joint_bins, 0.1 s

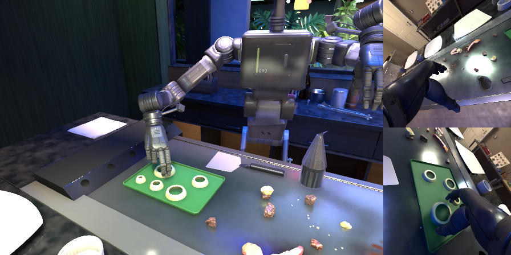R joints 43 42 -25 77 63 -69 -23, 575 -334 848, 0 0 -100, 85 53 0, 81, tips 15 -1 124, 24 95 126, 6 94 125, -10 40 66, -21 39 60. L joints 84 48 -54 110 63 -98 50, 504 222 1099, 0 0 -100, -100 0 0, 96, tips 15 12 123, 21 -106 124, 4 -106 125, -13 -107 122, -28 -104 102. Torso joints 288. Base. Camera 1230 -24 1296, -88 -28 -40, -29 96 -3

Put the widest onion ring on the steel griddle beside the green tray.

127 128 128 127 128 129 127 193 128 132 128 128 125 128 128 125 128 128 128 128 128 128 128 128 128 128 128 128 128 128 255 128 128 128 128 128 128 128 128 128 128 128 128 128 128 128 128 128 128 128
